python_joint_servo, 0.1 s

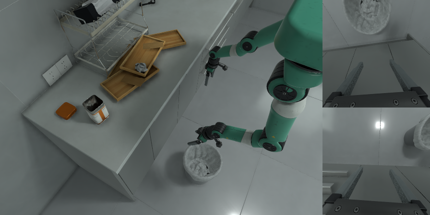R joints 7 32 22 0 -54 -7, 358 -244 562, 0 0 -100, 0 100 0, 80. L joints 0 -20 84 0 -35 0, 237 199 564, 48 0 -88, 0 100 0, 80. Torso joints 213. Base. Camera 77 720 1672, 33 -45 -83, -83 -55 -3
right.servo_j([0.124, 0.561, 0.386, 0.000, -0.946, -0.124])
right.gripper.move(0.080)
left.servo_j([-0.003, -0.354, 1.458, -0.002, -0.605, 0.004])
left.gripper.move(0.080)
torso.move(0.213)
base.move(0.000, 0.000, 0.000)

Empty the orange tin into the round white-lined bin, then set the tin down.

right.servo_j([0.125, 0.553, 0.400, 0.000, -0.954, -0.125])
left.servo_j([-0.002, -0.354, 1.458, -0.002, -0.604, 0.003])
torso.move(0.203)
